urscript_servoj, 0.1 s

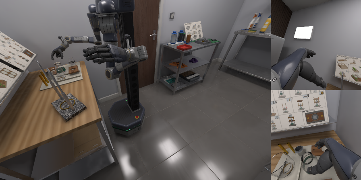R joints 85 49 -75 81 83 -51 13, 539 -371 1008, 25 66 -71, 94 -35 0, 78, tips 15 0 124, 24 93 126, 6 93 125, -10 40 66, -21 39 60. L joints 60 16 52 113 96 -100 -9, 240 475 1221, 92 -28 -26, -38 -63 -68, 96, tips 15 12 123, 21 -106 124, 4 -106 125, -13 -107 122, -28 -104 102. Torso joints 684. Base. Camera 272 955 1385, -32 -71 -62, -89 45 -5
servoj([1.4768, 0.8513, -1.3055, 1.4167, 1.4503, -0.8895, 0.2301]) # right
rq_move(48) # right
set_thumb([0.015, 0.000, 0.124]) # right
set_index([0.024, 0.093, 0.126]) # right
set_middle([0.006, 0.093, 0.125]) # right
set_ring([-0.010, 0.040, 0.066]) # right
set_little([-0.021, 0.039, 0.060]) # right
servoj([1.0548, 0.2764, 0.9074, 1.9745, 1.6779, -1.7534, -0.1623]) # left
rq_move(0) # left
set_thumb([0.015, 0.012, 0.123]) # left
set_index([0.021, -0.106, 0.124]) # left
set_middle([0.004, -0.106, 0.125]) # left
set_ring([-0.013, -0.107, 0.122]) # left
set_little([-0.028, -0.104, 0.102]) # left
set_torso([0.684])
set_base([0.000, 0.000, 0.0000])

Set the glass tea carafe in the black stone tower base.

servoj([1.4719, 0.8432, -1.3097, 1.4151, 1.4415, -0.8820, 0.2317]) # right
set_thumb([0.015, 0.001, 0.124]) # right
set_little([-0.021, 0.039, 0.059]) # right
set_base([0.000, 0.000, -0.0001])
